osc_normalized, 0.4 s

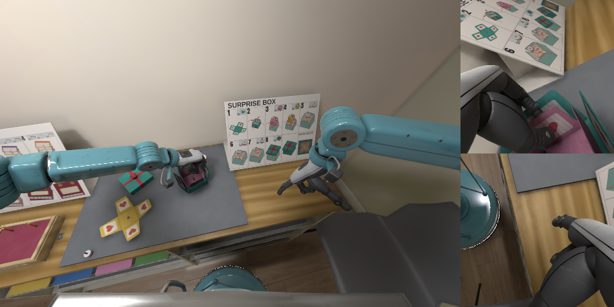R 337 -230 181, -51 -44 -74, 47 57 -67, 96, tips 17 -31 114, 27 143 97, 5 41 64. L 518 126 69, 10 -12 -99, -63 76 -15, 4, tips 15 -33 125, 16 -61 125, 7 -44 69. Base. Head 0 50. Camera 170 0 594, 64 0 -77, 0 -100 0

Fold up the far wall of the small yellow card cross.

[0.000, 0.000, 0.000, 0.000, 0.000, 0.000, -0.99, 0.000, 0.000, 0.000, 0.000, 0.000, 0.000, 0.000, 0.000, 0.000, -0.010, 0.015, 0.181, 0.000, 0.000, 0.000, 0.91, 0.000, 0.000, 0.000, 0.000, 0.000, 0.000, -0.006, 0.002, 0.017, 0.000, 0.000, 0.000, 0.000, 0.000]
